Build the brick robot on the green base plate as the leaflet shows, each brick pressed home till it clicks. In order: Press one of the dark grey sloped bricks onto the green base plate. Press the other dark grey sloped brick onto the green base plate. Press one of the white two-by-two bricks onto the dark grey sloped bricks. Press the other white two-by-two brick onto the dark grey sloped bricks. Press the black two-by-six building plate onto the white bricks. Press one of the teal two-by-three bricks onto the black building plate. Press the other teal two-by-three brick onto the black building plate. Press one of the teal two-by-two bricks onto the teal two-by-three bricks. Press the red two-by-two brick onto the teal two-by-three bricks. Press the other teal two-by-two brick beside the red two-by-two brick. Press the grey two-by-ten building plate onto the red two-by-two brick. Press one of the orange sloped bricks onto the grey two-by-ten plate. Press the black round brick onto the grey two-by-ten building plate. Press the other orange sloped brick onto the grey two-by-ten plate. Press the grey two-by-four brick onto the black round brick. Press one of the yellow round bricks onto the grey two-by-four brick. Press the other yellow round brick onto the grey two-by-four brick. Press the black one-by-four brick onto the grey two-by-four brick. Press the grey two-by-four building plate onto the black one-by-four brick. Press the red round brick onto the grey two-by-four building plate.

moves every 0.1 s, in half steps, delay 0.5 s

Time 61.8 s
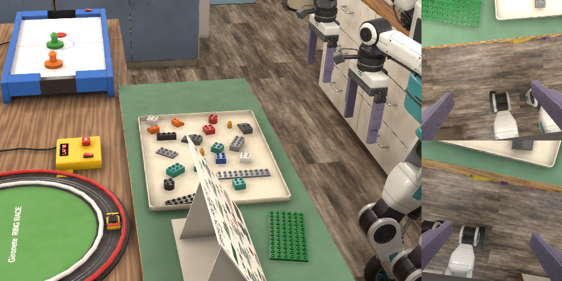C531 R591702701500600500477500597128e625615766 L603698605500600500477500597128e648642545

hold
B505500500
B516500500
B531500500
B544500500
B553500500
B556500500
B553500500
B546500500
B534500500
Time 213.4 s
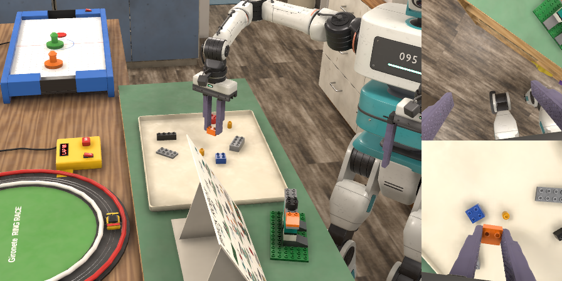C531 R510735660499600500416499555030e538659729 L623698551500600500421500561128e696642534

R556486411499486498500
R556488411500486500500
R555486409498484501500
R555486409497484499500
R556486411499486498500e502500397
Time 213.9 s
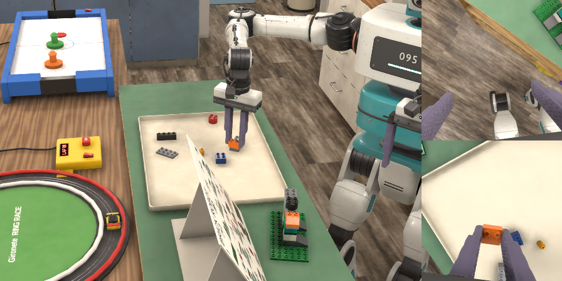C531 R524731638500600501410499544030e528667710 L623698551500600500421500561128e696642534

R556486411500486500500
R554486415498486501500
R549492422497486499500
R543498431497486499500
R535506445498486501500
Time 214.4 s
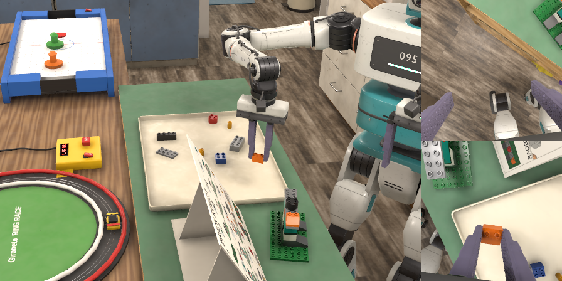C531 R541727610500600500405500530030e524672682 L623698551500600500421500561128e696642534

R528514458498486501500
R515520475498490501500
R504522491499494498500
R500514500499496498500
R501506502
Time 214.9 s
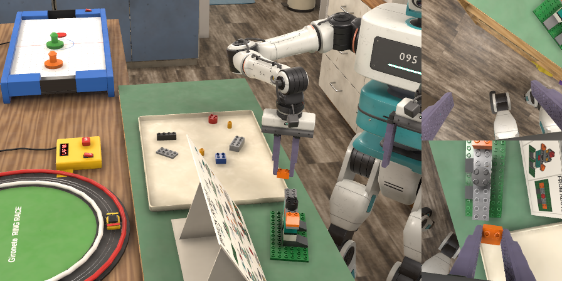C531 R554724590500600500402500518030e528672657 L623698551500600500421500561128e696642534

hold
hold
R498506501
R498512501
R500512500500502500500
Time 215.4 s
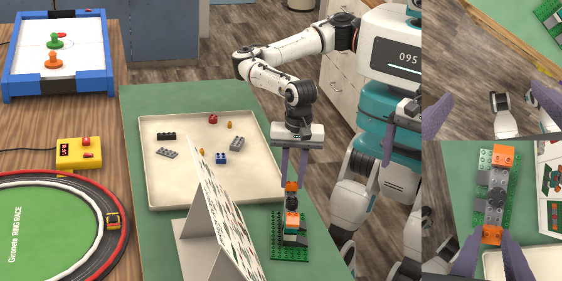C531 R558729582500600500400500508030e531674651 L623698551500600500421500561128e696642534

R499506498
R499504498
R500506500
R503510501
R500514500
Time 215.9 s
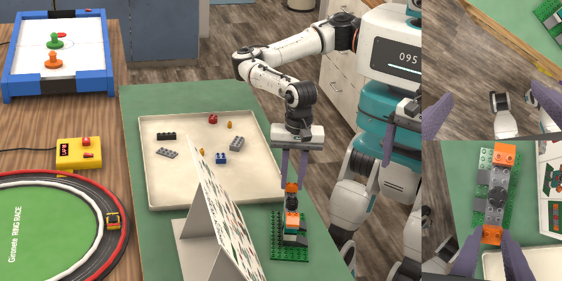C531 R558730582500600500400500508030e531675651 L623698551500600500421500561128e696642534

R500520500
R500524500
hold
hold
R500508500
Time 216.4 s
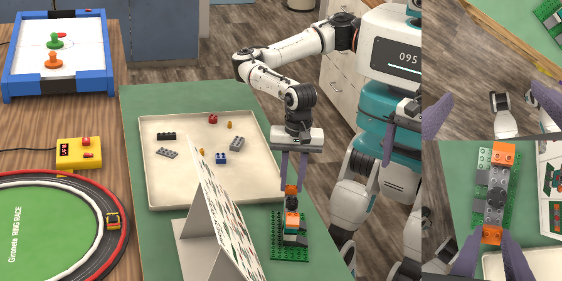C531 R558732582500600499400500509030e531675651 L623698551500600500421500561128e696642534

R500502500501500502511
R500500500
hold
hold
R500496500
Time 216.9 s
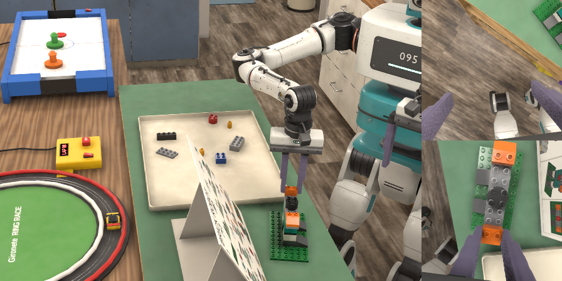C531 R558733582500600500400500509030e531676651 L623698551500600500421500561128e696642534

R499474503
R496454509
R487462540500504500500
R477484574500506500505
R470502594502506499500e471496592
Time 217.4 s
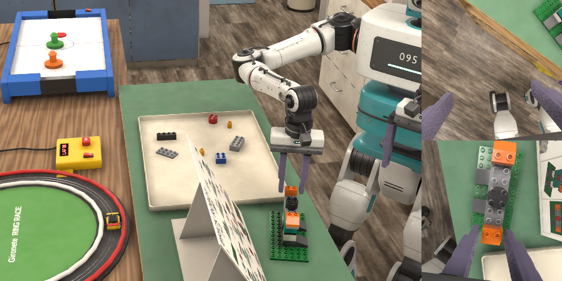C531 R558733582500600500400499509041e531676651 L623698551500600500421500561128e696642534

R468512595502506499500e476498600
R470518594502508499500e482496603
R471520596502508499500e490498606
R468520595502506499500e499496608
R468520595502506499500e507490610
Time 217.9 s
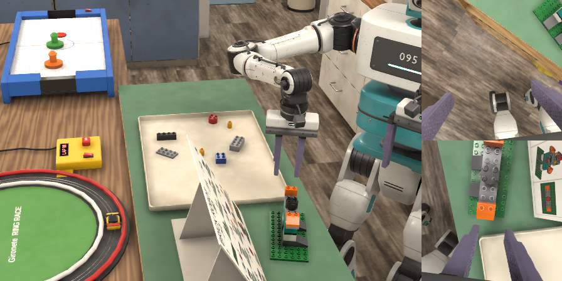C531 R556725590499600500401499511041e528673659 L623698551500600500421500561128e696642534

R468522595502506499500e515484612
R468522595500506500500e525476609
R470520594500506500500e533468606
R470520594502506499500
R468520595502506499500
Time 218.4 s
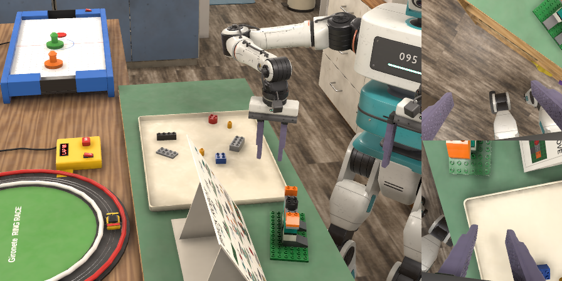C531 R546730619500600500402500518046e524672688 L623698551500600500421500561128e696642534

R468520595501508502500
R472520593501508502500
R471520589502506499500
R474522578502506499500
R478524569500508500500e542474536
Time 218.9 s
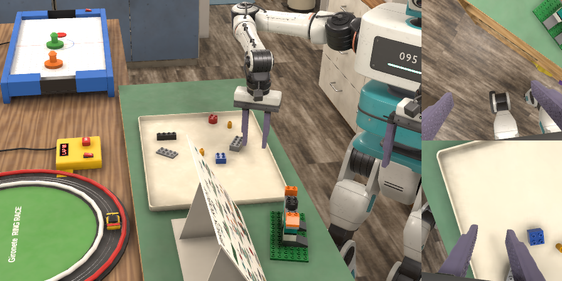C531 R539736643500600499403500524046e532665718 L623698551500600500421500561128e696642534

R482526552500506500500
R487528538501506502500
R493528523
R498524508500502500500
R500514500
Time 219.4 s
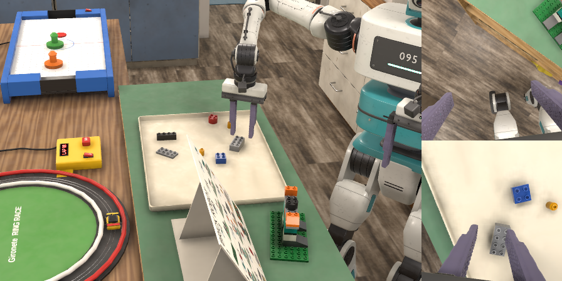C531 R530742670500600500405500531046e547652738 L623698551500600500421500561128e696642534

hold
R500500500
hold
R500502500
R500514500
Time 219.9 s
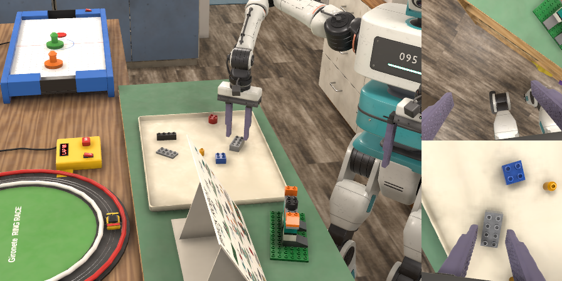C531 R528749677500600500406500534046e551649741 L623698551500600500421500561128e696642534

R500528500
R500528500
R500520500
R500512500
R500506500
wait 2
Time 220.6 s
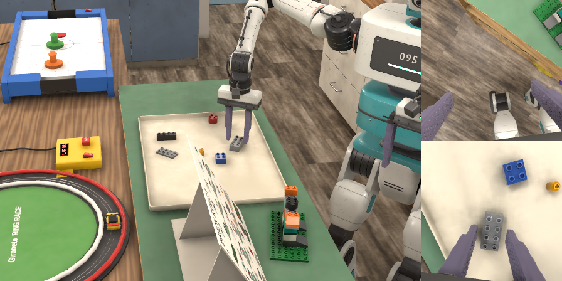C531 R528751677500600500406500534046e549650740 L623698551500600500421500561128e696642534

R500500500500502500460
R500500500500500500460
R500500500500500500460
hold
R500500500500500500466
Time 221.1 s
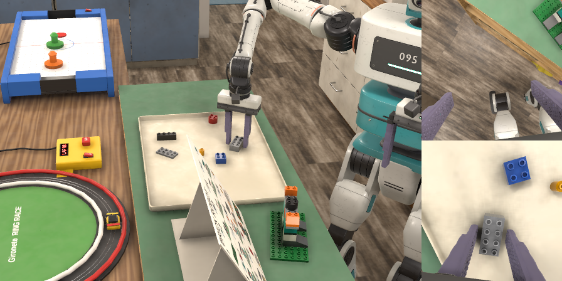C531 R528756677500600500406500534046e548651739 L623698551500600500421500561128e696642534

hold
hold
hold
hold
hold
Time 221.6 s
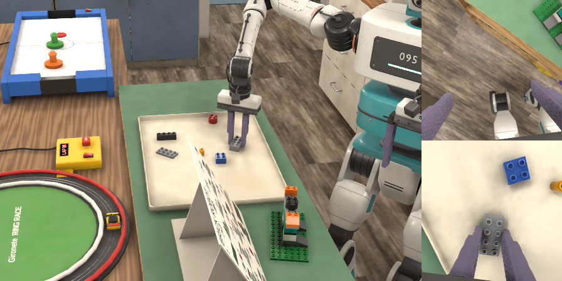C531 R528756677500600500406500534030e548651739 L623698551500600500421500561128e696642534

hold
R500472500
R501446495
R509438469500498500500
R517442439500494500500
R522454415502494499500
R526466406502494499500
R527474400500494500500
R526478399500494500500
R526478399499494498500
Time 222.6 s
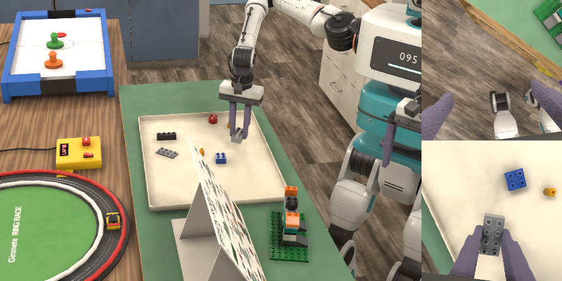C531 R529746674500600500406500534030e550650740 L623698551500600500421500561128e696642534

R526476399497494499500e454538399
R529478399498494501500e462532392
R527478400500494500500e470524386
R527478400500494500500
R526476399498494501500
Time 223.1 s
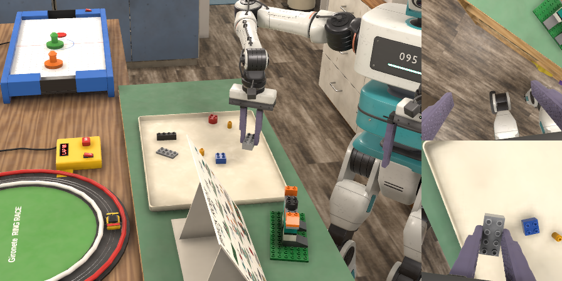C531 R536736646500600501404500528030e534663723 L623698551500600500421500561128e696642534

R526476399498494501500
R527478400498494501500
R527478400498492501500
R527478400498492501500
R527478400500494500500
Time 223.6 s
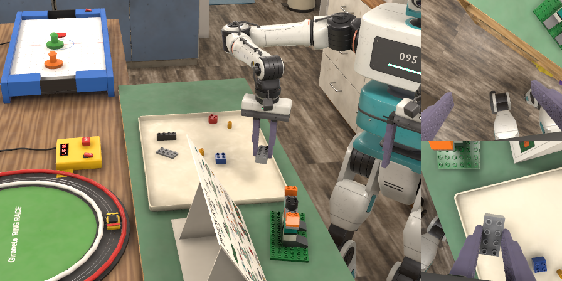C531 R543729618500600501402500522030e525671693 L623698551500600500421500561128e696642534

R526480403497494499500
R523484412497494499500
R520490423498494501500
R515500435498494501500
R513510451498494501500
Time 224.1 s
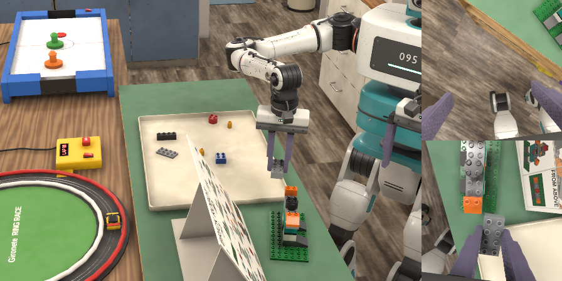C531 R550724593500600501401500516030e527672662 L623698551500600500421500561128e696642534

R507518473
R501522490498498501500
R499516498497498499500
hold
hold
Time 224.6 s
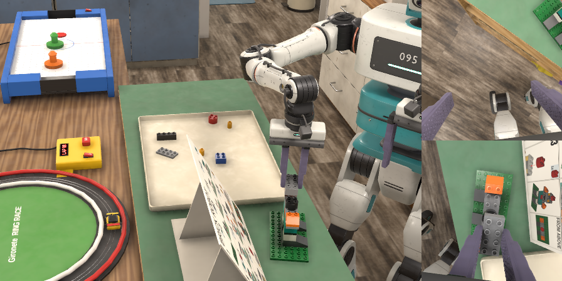C531 R557721569500600501401500510030e536669640 L623698551500600500421500561128e696642534

hold
R500506500
R502512499
R502512499
R499506498
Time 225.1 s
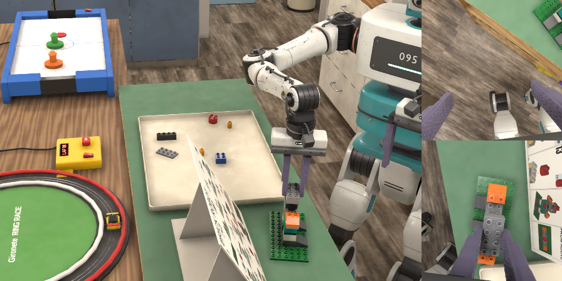C531 R557724567500600500400500508030e538671638 L623698551500600500421500561128e696642534

R499504498e498494501
R500506500
R498510501
R501514502
R501518502
R501522502
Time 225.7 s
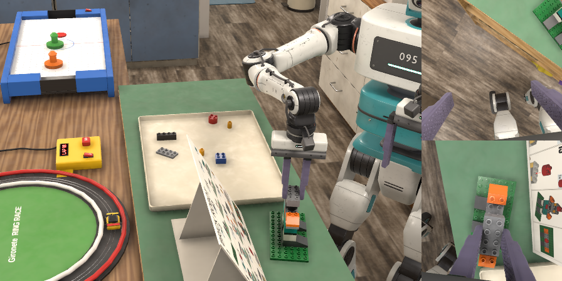C531 R557726566500600500400500508030e538672638 L623698551500600500421500561128e696642534

hold
hold
R500508500
R501502502502502499511
R501500502
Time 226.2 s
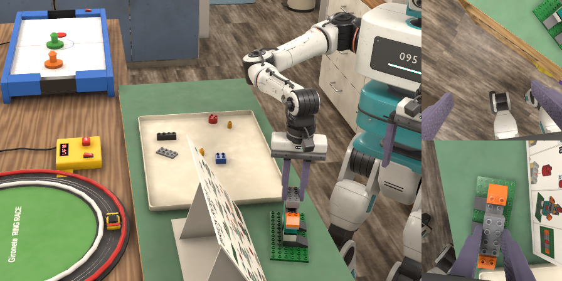C531 R557728566500600499400500508030e538672638 L623698551500600500421500561128e696642534

R500500500500500500500
hold
hold
hold
R501496502
R499474503
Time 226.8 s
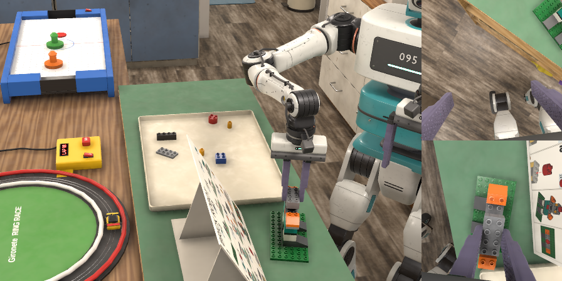C531 R557728566500600500400500509030e538672638 L623699551500600500421500561128e696642534

R496454509
R486464543
R477486579500498500489
R471506596
R470518599
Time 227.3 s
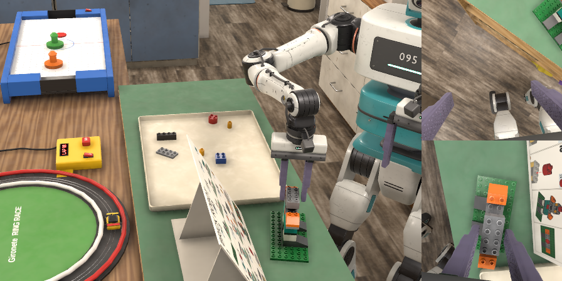C531 R557727567500600500400500509041e538672638 L623698551500600500421500561128e696642534

R466524597e468510595
R461526595e475504599
R456526595503498498500e481502602
R455524594
R453524590503498501500
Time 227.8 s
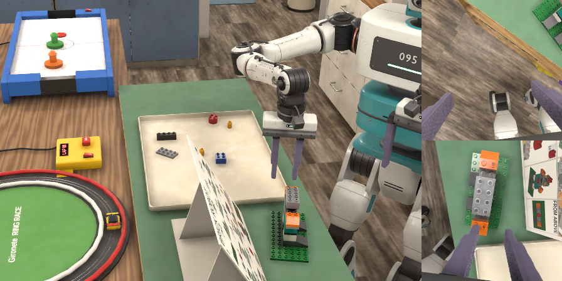C531 R552722584499600499400500508041e530671651 L623698551500600500421500561128e696642534

R450524588
R447522587
R444522586500498500500
R440522584
R439522582
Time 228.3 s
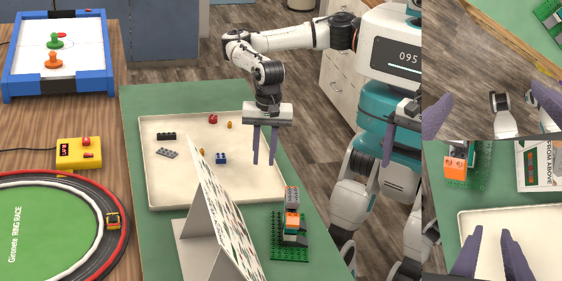C531 R542728607500600500400500507030e524672679 L623698551500600500421500561128e696642534

R438522581
R436522580
R434520576500498500500
R435520571
R440522563
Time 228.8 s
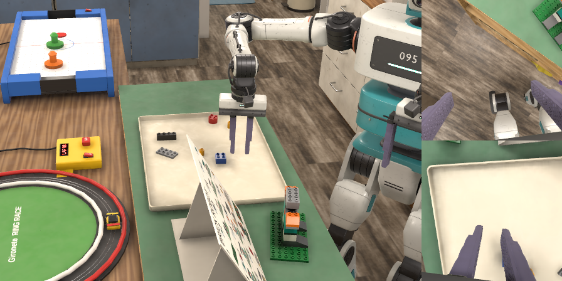C531 R525735633500600500400500506030e527669706 L623698551500600500421500561128e696642534

R448524554
R460526542501498502500
R470528532
R484528516
R494526506
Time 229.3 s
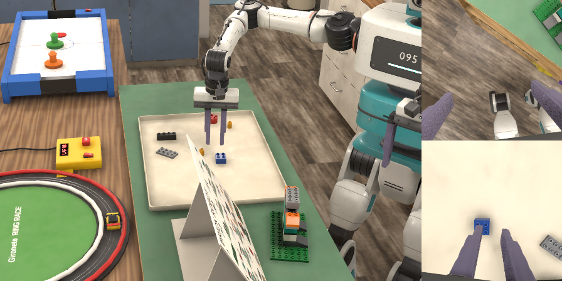C531 R510740652500600499400500505030e534662723 L623698551500600500421500561128e696642534

R500516500
hold
hold
hold
R500514500
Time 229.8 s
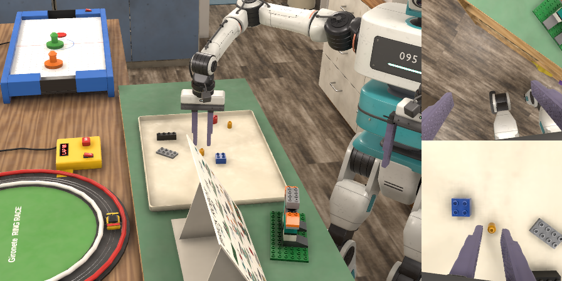C531 R500748663500600500400500504030e536661726 L623698551500600500421500561128e696642534

R500528500
R500528500
R500520500
R500512500
R500506500
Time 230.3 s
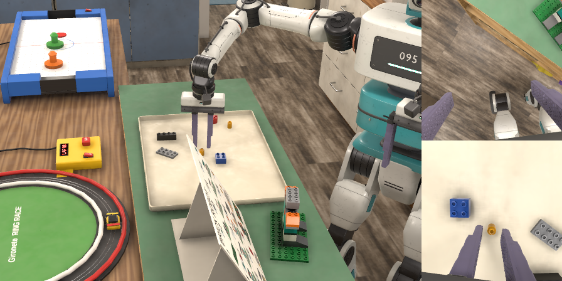C531 R500749663499600500400499504030e536661726 L623698551500600500421500561128e696642534

hold
hold
R500500500500500500470
hold
hold
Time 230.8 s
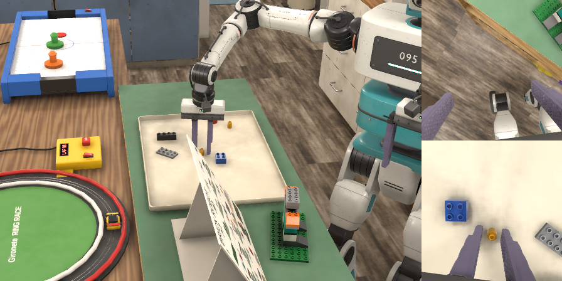C531 R500755663500600500400500504030e535663724 L623698551500600500421500561128e696642534

hold
hold
hold
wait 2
R500474500
R501450495
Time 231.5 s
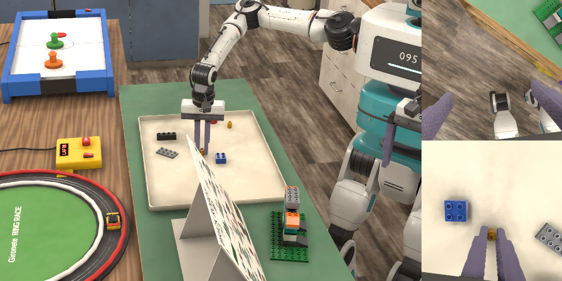C531 R500755663499600500400499504014e535663724 L623698551500600500421500561128e696642534

R514438476
R528440453
R539452433
R545464420
R550472415501502497500e470522441
R551474414
R550474412
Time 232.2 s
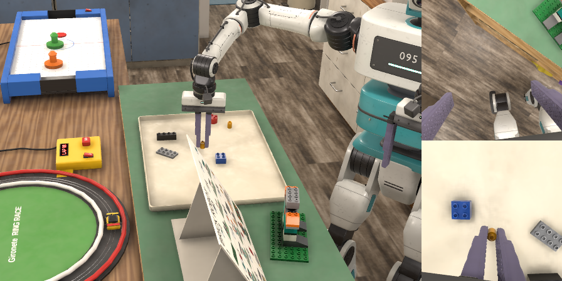C531 R501747661499600500400499504014e536661725 L623698551500600500421500561128e696642534

R549476413
R550476415500502500500
R550476415
R549476413e488506412
R549476413
